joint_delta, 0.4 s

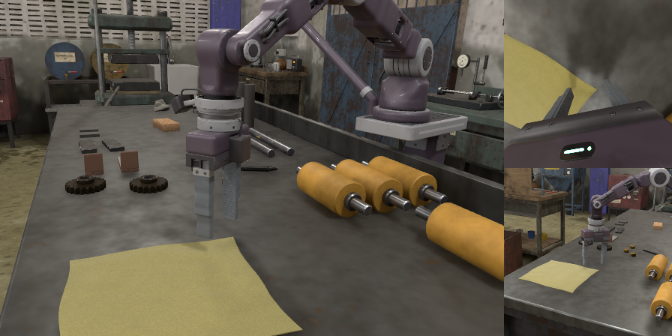R joints -10 64 -5 58 5 57 69, 646 33 37, 1 1 -100, -89 -45 -1, 70. Camera 986 524 301, -61 -74 -29, -78 63 2

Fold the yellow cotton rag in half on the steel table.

R495503500500501497505500
